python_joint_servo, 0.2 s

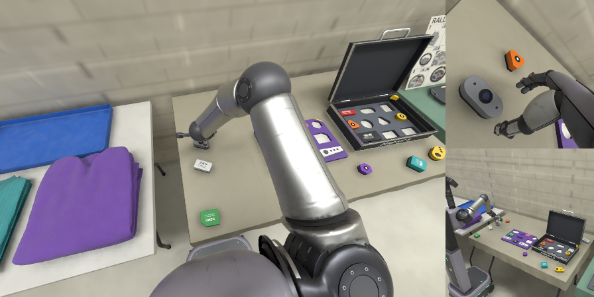R joints 115 -1 23 91 76 41 -52, 562 -66 59, 1 -1 -100, 88 -47 1, 65, tips 13 0 105, 20 78 105, 5 78 105, -8 34 55. Torso joints 744. Base. Head -14 57. Camera 119 -18 663, 52 -13 -84, -25 -97 0
arm.servo_j([2.008, -0.014, 0.395, 1.590, 1.322, 0.708, -0.912])
arm.gripper.move(0.065)
arm.move_thumb(0.013, 0.000, 0.105)
arm.move_index(0.020, 0.078, 0.105)
arm.move_middle(0.005, 0.078, 0.105)
arm.move_ring(-0.008, 0.034, 0.055)
torso.move(0.744)
base.move(0.000, 0.000, 0.000)
head.move(-0.250, 0.999)

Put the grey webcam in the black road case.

arm.servo_j([1.934, -0.090, 0.452, 1.442, 1.465, 0.787, -0.984])
arm.gripper.move(0.066)
arm.move_thumb(0.013, -0.001, 0.105)
